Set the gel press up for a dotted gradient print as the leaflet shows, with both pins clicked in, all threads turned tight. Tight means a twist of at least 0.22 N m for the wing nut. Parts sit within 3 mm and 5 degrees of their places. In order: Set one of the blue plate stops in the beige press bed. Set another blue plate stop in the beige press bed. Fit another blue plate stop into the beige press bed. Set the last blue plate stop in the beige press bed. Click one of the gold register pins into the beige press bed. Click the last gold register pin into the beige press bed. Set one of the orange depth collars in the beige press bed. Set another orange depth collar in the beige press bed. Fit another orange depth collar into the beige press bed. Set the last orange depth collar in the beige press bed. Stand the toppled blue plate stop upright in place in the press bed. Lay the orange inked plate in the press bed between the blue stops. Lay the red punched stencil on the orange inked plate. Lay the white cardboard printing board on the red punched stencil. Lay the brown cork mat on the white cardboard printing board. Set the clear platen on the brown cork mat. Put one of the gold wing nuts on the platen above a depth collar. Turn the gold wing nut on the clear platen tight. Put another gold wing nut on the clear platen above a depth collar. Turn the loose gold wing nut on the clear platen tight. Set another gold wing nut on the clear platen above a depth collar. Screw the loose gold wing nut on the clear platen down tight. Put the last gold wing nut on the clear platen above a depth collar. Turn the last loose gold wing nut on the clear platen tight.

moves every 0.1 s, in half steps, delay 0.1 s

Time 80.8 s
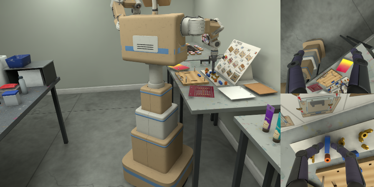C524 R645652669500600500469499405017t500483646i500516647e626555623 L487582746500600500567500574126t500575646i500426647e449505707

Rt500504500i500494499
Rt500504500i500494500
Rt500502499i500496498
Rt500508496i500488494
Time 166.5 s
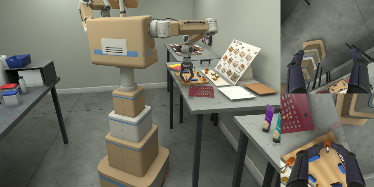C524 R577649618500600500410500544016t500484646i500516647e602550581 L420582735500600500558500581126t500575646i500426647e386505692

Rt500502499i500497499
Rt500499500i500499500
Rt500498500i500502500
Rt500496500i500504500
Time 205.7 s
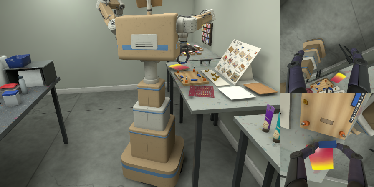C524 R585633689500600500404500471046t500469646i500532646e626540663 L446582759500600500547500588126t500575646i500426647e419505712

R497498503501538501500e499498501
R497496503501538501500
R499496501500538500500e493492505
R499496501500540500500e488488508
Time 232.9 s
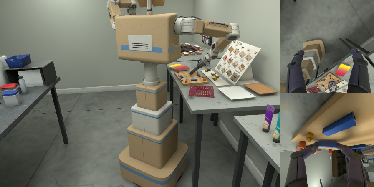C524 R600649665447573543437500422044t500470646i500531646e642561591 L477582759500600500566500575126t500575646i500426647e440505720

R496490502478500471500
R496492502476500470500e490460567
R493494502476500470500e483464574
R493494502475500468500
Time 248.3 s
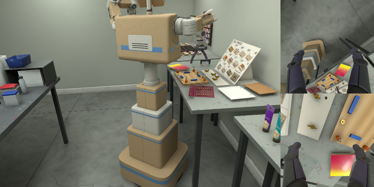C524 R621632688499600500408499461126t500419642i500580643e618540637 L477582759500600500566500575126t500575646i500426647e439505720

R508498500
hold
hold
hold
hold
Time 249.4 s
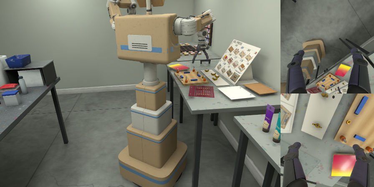C524 R622632690500600500409500458126t500419642i500580643e615540639 L476581760499600500566500575126t500575646i500426647e438505721

R490496502 B502551496
B503560495
B503563495
B503565495
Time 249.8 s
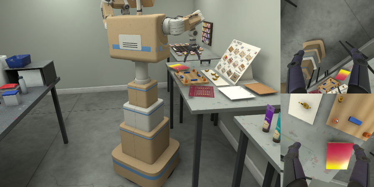C524 R605632703500600500409500459126t500419642i500580643e600540650 L459582775500600500567500574126t500575646i500426647e423505734

B503562495
B503557496
B502547497
B501537497
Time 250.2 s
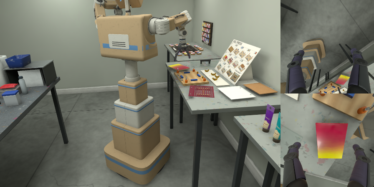C524 R587632717500600500408500460126t500419642i500580643e581540664 L441582791500600500568500573126t500575646i500426647e405505750

B501522498
hold
hold
hold
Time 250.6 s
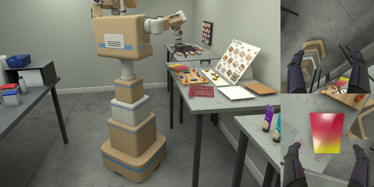C524 R581632721500600500408500461126t500419642i500580643e573540670 L436582795500600500568500573126t500575646i500426647e398505757

hold
hold
hold
hold
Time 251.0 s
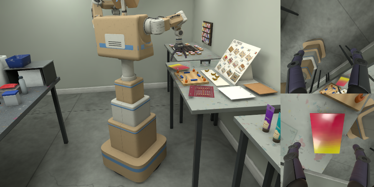C524 R581632721500600500408500461126t500419642i500580643e572540670 L436582795500600500568500573126t500575646i500426647e398505757

hold
R500518494500498500500
R500538494500496500500
R500546494
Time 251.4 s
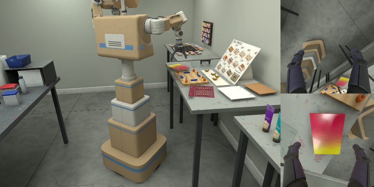C524 R581635720500600500408500460126t500419642i500580643e572541670 L437582795500600500568500573126t500575646i500426647e398505757

R501538496
R500520497
hold
hold
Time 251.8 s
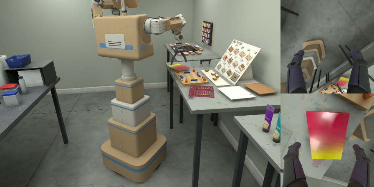C524 R581642721500600500409500459126t500419642i500580643e571547672 L436582795500600500568500573126t500575646i500426647e398505757

R500498494
hold
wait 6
R500518497
R499540499501498501500
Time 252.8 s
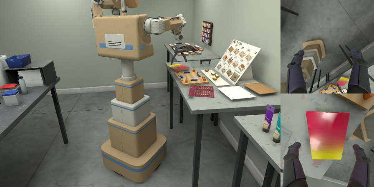C524 R581642720500600500409500459126t500419642i500580643e572547671 L436582795500600500568500573126t500575646i500426647e398505757

R497546497
R498538496
R500520497501500499500
hold
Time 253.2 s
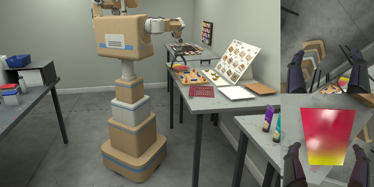C524 R581650721499600500409499458126t500419642i500580643e569553673 L436582795500600500568500573126t500575646i500426647e398505757

R500498494
R500498494
Rt500509504i500495503
Rt500515504i500489504
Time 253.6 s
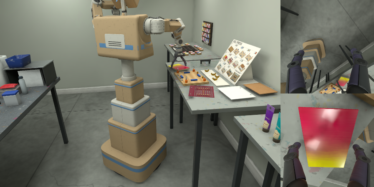C524 R581651721500600500409500459126t500419642i500580643e569554673 L436582795500600500568500573126t500575646i500426647e398505757

Ri500489503
Rt500507501i500490502
Rt500492498i500498501
Rt500510504i500468506
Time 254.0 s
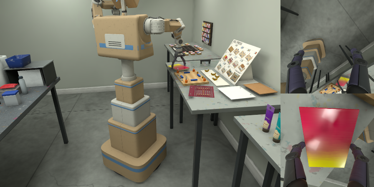C524 R581651721500600500409500459124t500431646i500571646e569554673 L436582795500600500568500573126t500575646i500426647e398505757

Rt500534506i500437500
Rt500553502i500416483
Rt500554502i500420483
Rt500560501i500420478
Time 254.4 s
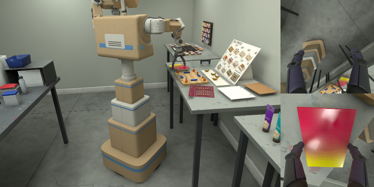C524 R581651721500600500409500458120t500428646i500564649e569554673 L436582795500600500568500573126t500575646i500426647e398505757

hold
hold
Rt500558502i500423480
R500496494t500556503i500427483
R497476494t500554503i500429484
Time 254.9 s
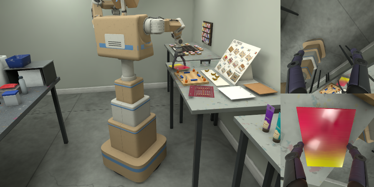C524 R581651721500600501409501459119t500426646i500562649e569554673 L436582795500600500568500573126t500575646i500426647e398505757

R498452496t500553503i500431485
R498428496500498500500t500552504i500431486
R500420494i500432487
R500428494t500550504i500434488
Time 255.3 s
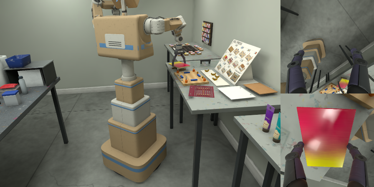C524 R581643721500600500409500458120t500427646i500563648e572548671 L437582795500600500568500573126t500575646i500426647e398505757

R498446496
R498472496t500551504i500435489
Rt500550504
R500496494i500436489
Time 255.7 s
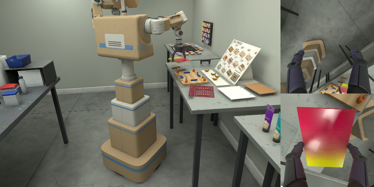C524 R581632721500600500409500458120t500427646i500563648e573541670 L436582795500600500568500573126t500575646i500426647e398505757

R500496494500498500500t500549504
hold
R500496494500500500500
Rt500551503i500431487 B500500499
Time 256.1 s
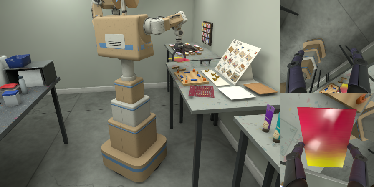C524 R581632721500600500410500457120t500428647i500564648e573541670 L436582795500600500568500573126t500575646i500426647e398505757

B499499491
R500496497 B498498476
B497497459
B496495445
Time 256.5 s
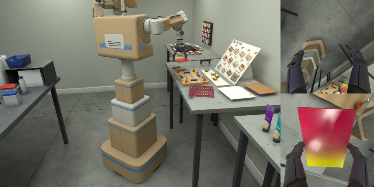C524 R584632715500600500408500461120t500428647i500564648e573541666 L443582796500600500572500570126t500575646i500426647e401505758

B495494436
B495494428
B495494428
B495494433
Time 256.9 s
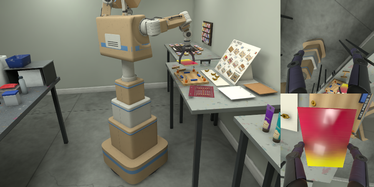C524 R594632688500600500402500479120t500428647i500564648e574541644 L471582794500600500583500555126t500575646i500426647e421505765

B495495442
B497497457
B498498474
hold
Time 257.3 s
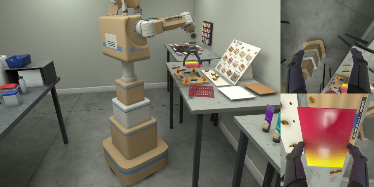C524 R599632666500600500400500494120t500428647i500564648e572541624 L492582789500600500591500542126t500575646i500426647e440505768

hold
hold
hold
hold
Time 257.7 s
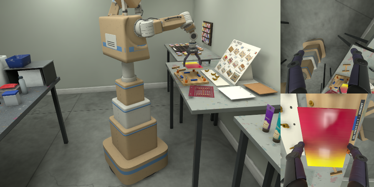C524 R599632665500600500400500495120t500428647i500564648e571541622 L493582789500600500591500541126t500575646i500426647e443505768

R487496469
R477500443501498501500
R472518425506498503500
R472538428510498504500
